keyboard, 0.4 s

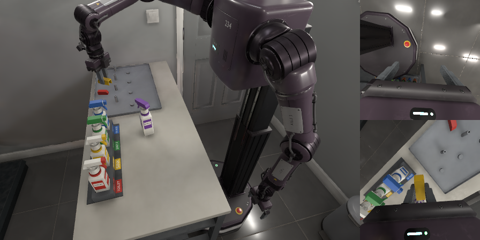R -365 515 819, 0 100 0, 35 0 94, 23. L 403 1057 445, 1 100 1, 28 0 -96, 110. Base. Camera 1625, 0 69 72, 100 0 0

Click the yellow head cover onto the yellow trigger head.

R> a6 f3 s10 e2 x23
